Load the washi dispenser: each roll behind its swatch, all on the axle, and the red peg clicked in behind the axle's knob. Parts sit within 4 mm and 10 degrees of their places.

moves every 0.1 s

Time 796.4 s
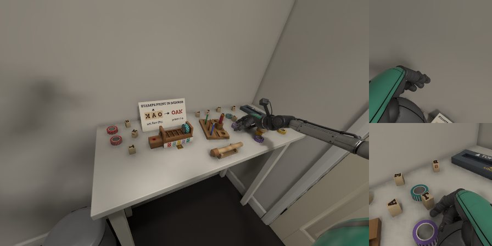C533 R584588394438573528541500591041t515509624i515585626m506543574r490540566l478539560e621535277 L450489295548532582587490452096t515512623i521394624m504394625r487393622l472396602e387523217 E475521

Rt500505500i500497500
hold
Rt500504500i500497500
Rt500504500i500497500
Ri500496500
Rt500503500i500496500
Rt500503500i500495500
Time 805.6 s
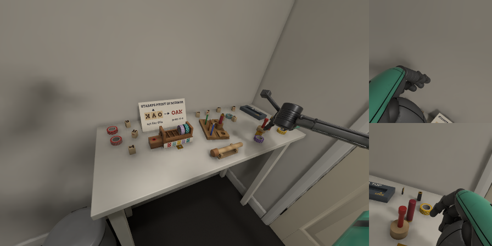C533 R614569371510583555590470530041t515508625i515585626m506544574r490540566l479539560e627528263 L450489295548532582587490452096t515512623i521394624m504394625r487393622l472396602e387523217 E475521

R551512520511516516500
R548512521510515515500
R542513521509514513500
R536514520508512511500
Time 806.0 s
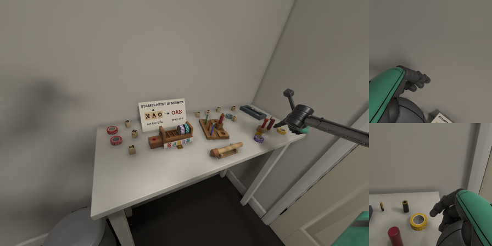C533 R634574380506576565599488506041t515508625i515585626m506544574r490540566l479539560e626529265 L450489295548532582587490452096t515512623i521394624m504394625r487393622l472396602e387523217 E475521

R531513520507510509500
R527512518506509508500
R520509514504506506500
R512506509502504504500
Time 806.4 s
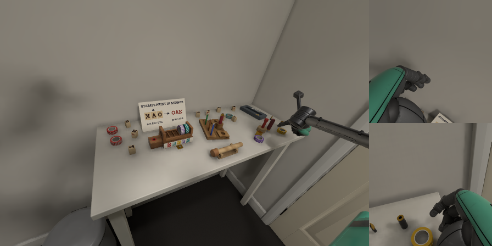C533 R645578387505571570600499494041t515508625i515585626m506544574r490540566l479539560e624532271 L450489295548532582587490452096t515512623i521394624m504394625r487393622l472396602e387523216 E475521

R505503505
hold
hold
hold
R500504501
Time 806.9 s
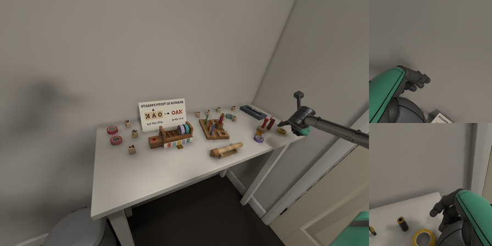C533 R646579388505571570600500493041t515508625i515585626m506544574r490540566l479539560e623533273 L450489295548532582587490452096t515512623i521394624m504394625r487393622l472396602e387523217 E475521

R501508503
R501512505
R500514505
R501513504
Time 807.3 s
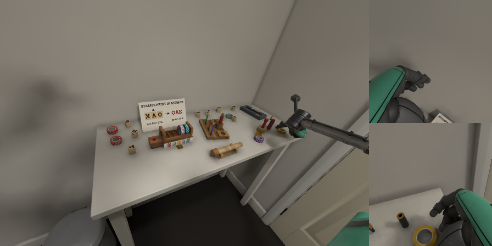C533 R646584390505571570600500493041t515508625i515585626m506544574r490540566l479539560e622534275 L450489295548532582587490452096t515512623i521394624m504394625r487393622l472396602e387523216 E475521

R500510503
R500508501
R500506501
hold
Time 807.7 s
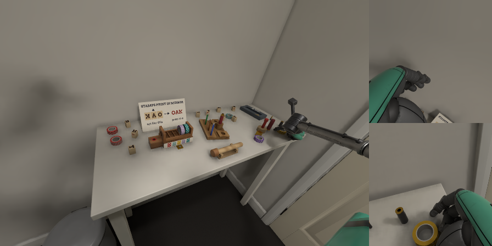C533 R646588391505571570600500493041t515508625i515585626m506544574r490540566l479539560e621535277 L450489295548532582587490452096t515512623i521394624m504394625r487393622l472396602e387523217 E475521

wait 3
Rt500502500i500499500
Rt500504500i500496500
hold
Rt500504500i500496500
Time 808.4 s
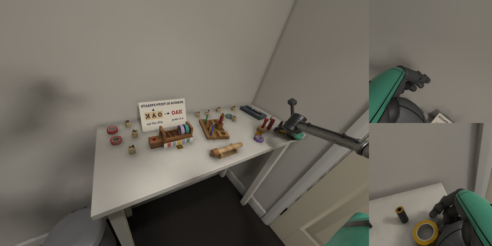C533 R646588391505571570600500493037t515511625i515582626m506544574r490540566l479539560e621535277 L450489295548532582587490452096t515512623i521394624m504394625r487393622l472396602e387523216 E475521

Rt500503500i500496500
Rt500503500i500495500
Rt500503500i500495500
Rt500504500i500494500
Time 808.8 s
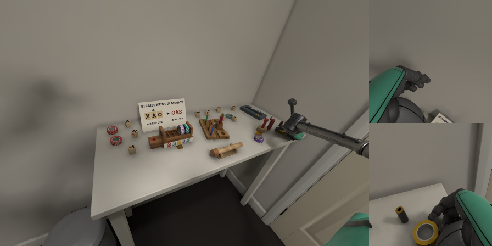C533 R646588391505571570600500493030t515515625i515577626m506544574r490540566l479539560e621535277 L450489295548532582587490452096t515512623i521394624m504394625r487393622l472396602e387523216 E475521

Rt500504500i500494500
Rt500504500i500494500
Rt500504500i500494500
Rt500500499i500498500
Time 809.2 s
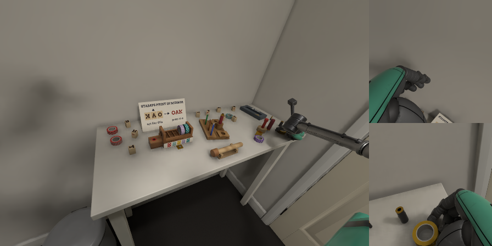C533 R646588391505571570600500493025t515518625i515572626m506543574r490540566l479539560e621535277 L450489295548532582587490452096t515512623i521394624m504394625r487393622l472396602e387523216 E475521

Rt501504499i501494499m500500499r500500499l500500499
Rt501509499i501490498m500500497r500500497l500500498
Rt501513498i502488497l501500497
R500496500i501489497m500500497r500500497
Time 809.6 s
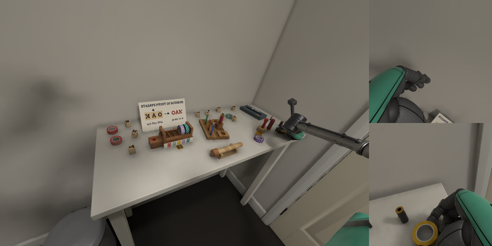C533 R646588391505571570600500493023t515518624i516570626m506544572r490540563l479539558e621535277 L450489295548532582587490452096t515512623i521394624m504394625r487393622l472396602e387523216 E475521

R499492499t500513498i501488497m500500497r500500497l501501497
R495486496500499499500m500500497r500500497
R490482493499497498500t501513498m500500497r500500497l500500498
R482481488497494495500m500500497r500500497l500500498
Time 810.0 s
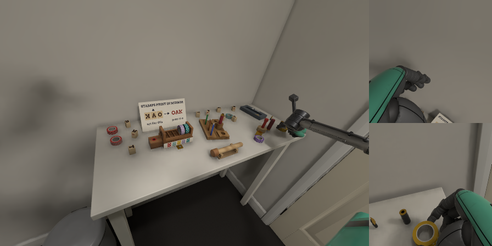C533 R644583390505571570600498495023t515519624i515570625m506544568r490540561l479540555e622533274 L450489295548532582587490452096t515512623i521394624m504394625r487393622l472396602e387523216 E475521

R474483483495492493500
R469484480494490492500m500500497r500501497l500501498
R465485479494488491500e507495483
R460486479493487490500
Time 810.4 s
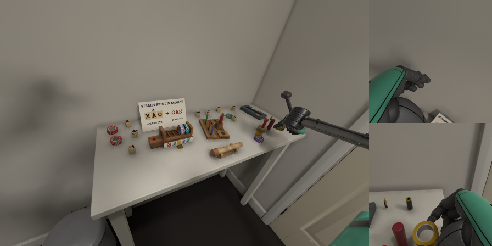C533 R629575380504577564598484512023t515519624i515570625m506544565r490541557l479540553e626530266 L450489295548532582587490452096t515512623i521394624m504394625r487393622l472396602e387523217 E475521

R455485479492485489500m500501498r499501499l500501499
R450485479490483487500
R446485478490482485500
R442486479489481485500r500502499l500501499
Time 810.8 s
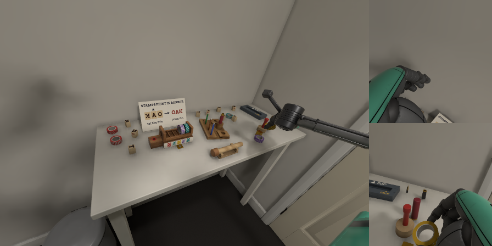C533 R607568370506584554587469539024t515519624i515570625m506545563r490541557l478541552e627528262 L450489295548532582587490452096t515512623i521394624m504394625r487393622l472396602e387523217 E475521

R439487480489480484500
R437488482488479484500
R436489483488478483500
R435491485488478483500
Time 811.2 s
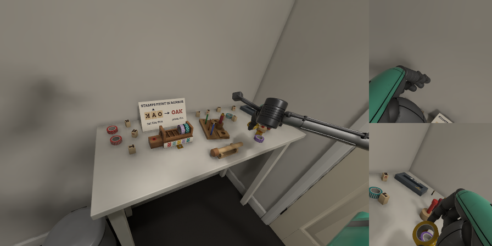C533 R580563362514590541560459569024t515519624i515570625m506545563r490543556l478542551e625529268 L450489295548532582587490452096t515512623i521394624m504394625r487393622l472396602e387523217 E475521

R434492486488478483500
R433494488487478482500
R433495490488478482500e470515545
R434497492488478483500e463511545
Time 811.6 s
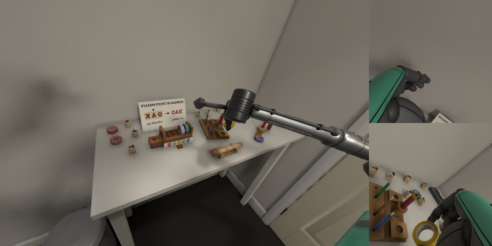C533 R551561356526591531523463590024t515519624i515570625m506545563r490543556l478542551e615536286 L450489295548532582587490452096t515512623i521394624m504394625r487393622l472396602e387523217 E475521

R435497494488478483500
R436501496488478482500
R438502498488478483500
R443505501489480485500
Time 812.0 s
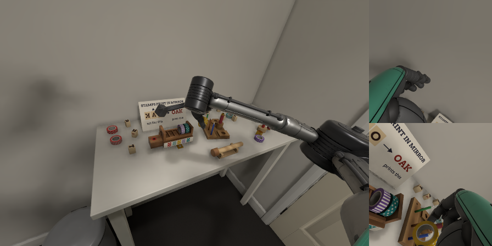C533 R525561355541588525485480597024t515519624i515570625m506545563r490543556l478542551e594539304 L450489295548532582587490452096t515512623i521394624m504394625r487393622l472396602e387523217 E475521

R448506504490482486500e455498521
R455508506492484488500e461497515
R462509507493486490500e467498511
R473509507495490493500
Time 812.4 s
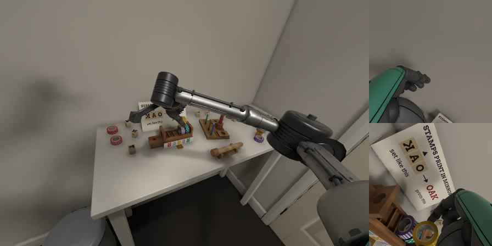C533 R506565357551582524461497592024t515519624i515570625m506545563r490543556l478542551e576539311 L450489295548532582587490452096t515512623i521394624m504394625r487393622l472396602e387523217 E475521

R483505506497493496500
R492502503
R498500500500499500500
hold
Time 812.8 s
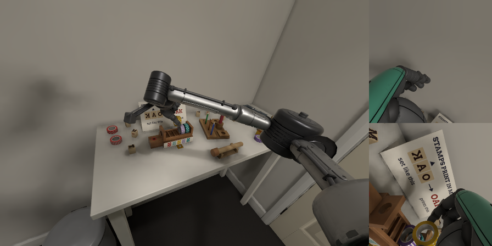C533 R503566359552582525457500590024t515519624i515570625m506545563r490543556l478542551e571539312 L450489295548532582587490452096t515512623i521394624m504394625r487393622l472396602e387523217 E475521

hold
R501508501
R501515501
R500516500500499500500t500513498
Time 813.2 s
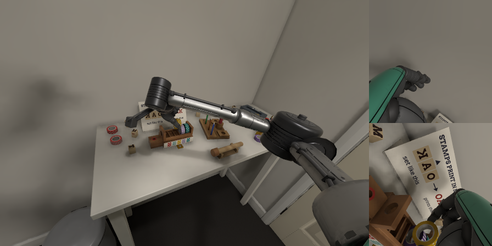C533 R503569359552582525457500590024t515519624i515570625m506545563r490543556l478542551e572540312 L450489295548532582587490452096t515512623i521394624m504394625r487393622l472396602e387523217 E475521

R500513500
R500510500
R500506500
R500504500
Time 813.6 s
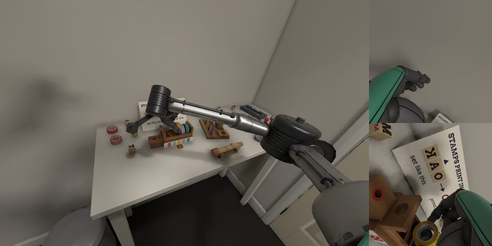C533 R503574359552582525457500590024t514519624i515570625m506545563r490543556l478542551e572542312 L450489295548532582587490452096t515512623i521394624m504394625r487393622l472396602e387523217 E475521

R501504500
R502504501
R503503501
R502503500501500499500
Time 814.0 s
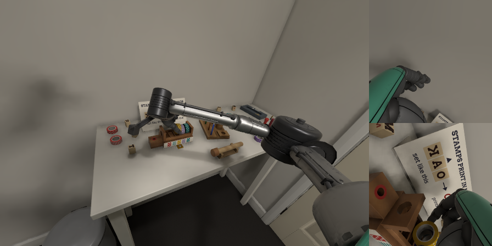C533 R504575359552581526457499590024t514519624i515570625m506545563r490543556l478542551e573543311 L450489295548532582587490452096t515512623i521394624m504394625r487393622l472396602e387523217 E475521

R499503499502500496500
R496505498505500490500
R495506498506500487500
R496504498504500491500
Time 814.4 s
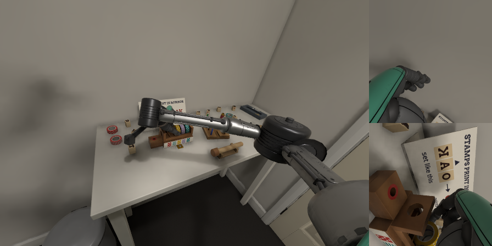C533 R503578359563572531456500590024t514519624i515570625m506545563r490543556l478542551e568543312 L450489295548532582587490452096t515512623i521394624m504394625r487393622l472396602e387523217 E475521

R499501499502500496500
hold
hold
R500500500500500501500t501509499i502491499
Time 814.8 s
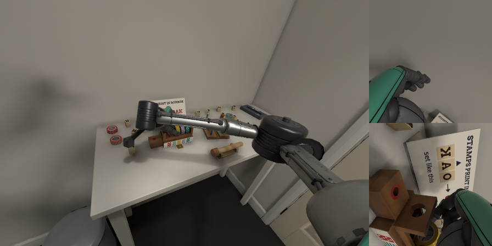C533 R503577359564570531457500590024t514519624i515570625m506545563r490543556l478542551e567543312 L450489295548532582587490452096t515512623i521394624m504394625r487393622l472396602e387523217 E475521

Rt500503500i500497500
R500499500499500501500t500499500i500501500
Rt500499500
R500500500500500500500t500498500i500502500
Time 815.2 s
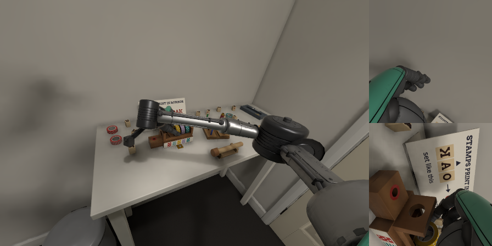C533 R503577359563571531457500590026t514517624i515572626m506545563r490543556l478542551e567543312 L450489295548532582587490452096t515512623i521394624m504394625r487393622l472396602e387523217 E475521

R500499499501500499500t500498500i500502500
R500495499t500494500i500507500m500500502r500499501l500499501
R500489500t500490500i500512500m500499506r500499502l500500503e500492501
R503481502500501502500t500492500i500511500m500498507r500498506l500499504
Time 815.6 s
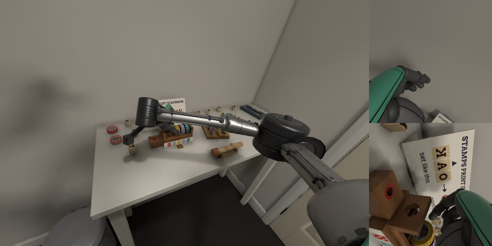C533 R503574359564571531457499590037t514510625i515581626m506544567r490542557l478542553e567542313 L450489295548532582587490452096t515512623i521394624m504394625r487393622l472396602e387523217 E475521

R508475505500502504500t501496500m500499507r500499504l501498506
R515473510500504507500m500500505r500497504
R522473516500506510500m500501504r500498503l500499502
R529474522500508513500r500499503l500500502
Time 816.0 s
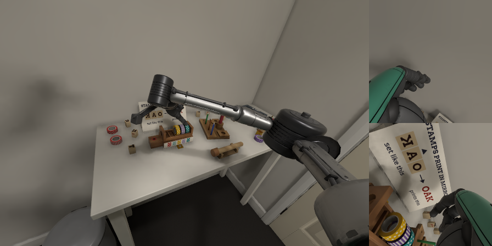C533 R509565363558577528462495592041t515508624i515585626m506543573r490539562l478539558e573538312 L450489295548532582587490452096t515512623i521394624m504394625r487393622l472396602e387523217 E475521

R535476526501510516500r500500502
R543479530501512520500e534494489
R549483534501513522500r500501502e537495486
R553487537501514524500e535498484
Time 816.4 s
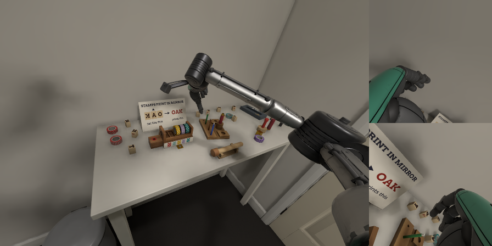C533 R528555378535592519484485598042t515508624i515585626m506544574r490540565l478540559e587536308 L450489295548532582587490452096t515512623i521394624m504394625r487393622l472396602e387523217 E475521

R555493538500515525500l501499501e532501483
R555499539501515525500
R555505538501515525500
R554511538501514525500
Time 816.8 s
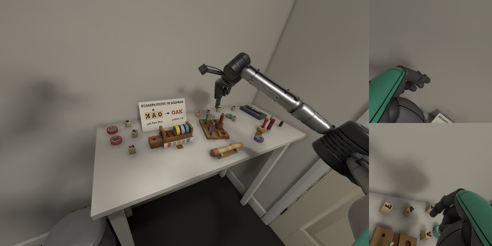C533 R551556394501599515513484598042t515508624i515585626m506544574r490540566l479539560e599538301 L450489295548532582587490452096t515512623i521394624m504394625r487393622l472396602e387523217 E475521

R553516537502514524500
R550520534502514523500
R546523531501513521500
R540526527501511518500e501504499
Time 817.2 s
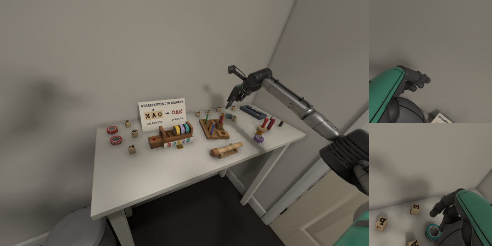C533 R571565409472594519536492593042t515508624i515585626m506544574r490540566l479539560e603540298 L450489295548532582587490452096t515512623i521394624m504394625r487393622l472396602e387523217 E475521

R534529523501509516500
R528528519501508513500
R522527516501507511500
R515521511501505507500
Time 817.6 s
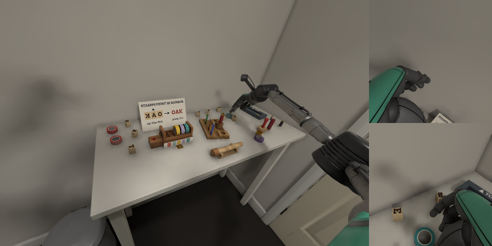C533 R582576417457587524547499588042t515508624i515585626m506544574r490540566l479539560e601543299 L450489295548532582587490452096t515512623i521394624m504394625r487393622l472396602e387523217 E475521

R510514507500503504500
R504507503500501502500
R501502501
hold
hold
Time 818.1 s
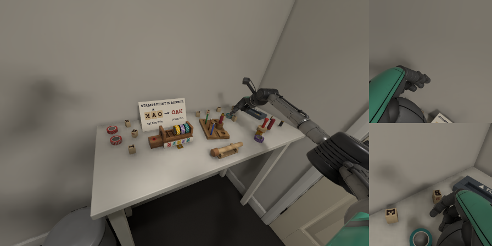C533 R584579419455586525549500587042t515508624i515585626m506544574r490540566l479539560e599544300 L450489295548532582587490452096t515512623i521394624m504394625r487393622l472396602e387523217 E475521

R498505500t500502500i501499500
R497511500t500504500i501497500
R497516500t500504500
R498516501t500502500
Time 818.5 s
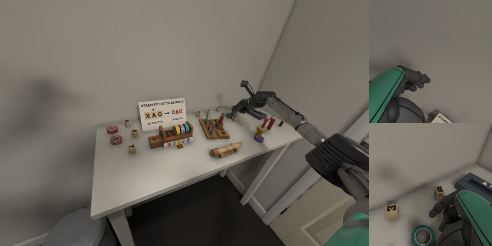C533 R583583419455586525549500587038t515511624i515583626m506544574r490540566l479539560e598546300 L450489295548532582587490452096t515512623i521394624m504394625r487393622l472396602e387523217 E475521

R498514501t500507500i500493500m500500498r500500498l500501498
R498509501t500499500i500499500m500499500r499500500l500501500
R499505500t500505500i500495500m500500499r500500499l500500499
Rt500498500i500503500m500500501r500500501l500500501
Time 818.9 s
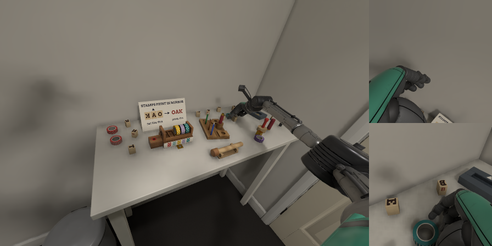C533 R583588419455586525549500587033t515513625i515579626m506543573r490540565l479540559e597547300 L450489295548532582587490452096t515512623i521394624m504394625r487393622l472396602e387523217 E475521

hold
hold
Rt500503500i500496500
Rt500505500
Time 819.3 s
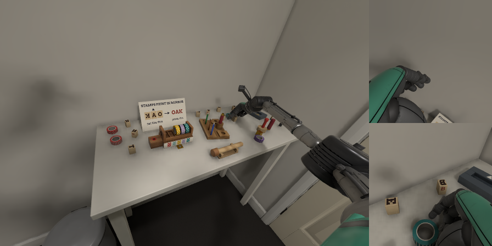C533 R583588419455586525549500587034t515513625i515581626m506544574r490540566l479539560e597548300 L450489295548532582587490452096t515512623i521394624m504394625r487393622l472396602e387523217 E475521

Rt500505500
Rt500505500i500494500
Rt500504500i500494500
Rt500504500i500494500
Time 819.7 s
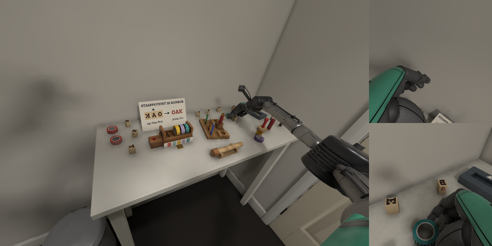C533 R583588419455586525549500587025t515519625i515574626m506544574r490540566l479539560e597548300 L450489295548532582587490452096t515512623i521394624m504394625r487393622l472396602e387523217 E475521

Rt500500499i500498500
Rt500505499i500494499r500500499l500500499
Rt501509498i501490497m500500497r500500497l500500497
Rt501512498i501488497l501500497
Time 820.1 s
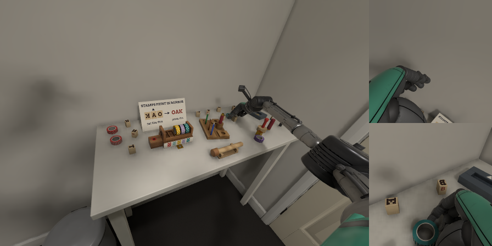C533 R583588419455586525549500587023t515519624i515571626m506544573r490540565l478539559e597548300 L450489295548532582587490452096t515512623i521394624m504394625r487393622l472396602e387523217 E475521

R500499500t501512498m500500497r500500497
R500497500t501513498m500500497r500500497l501501498
R500494500m500500497l501500498
R500490499m500500497r500500497l500500498
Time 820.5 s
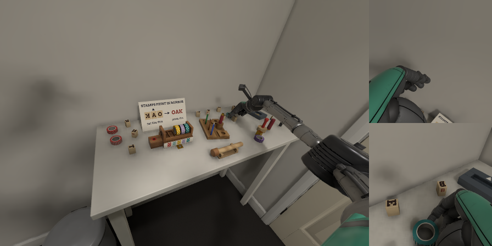C533 R583586419455586525549500587023t515520624i515571625m507544569r490540561l479540555e597547300 L450489295548532582587490452096t515512623i521394624m504394625r487393622l472396602e387523217 E475521

R499487499m500500497r500500497l500500498
R496484500500499499500
R492482501500498496500m500500497r500501497l500501498
R482479501500496492500
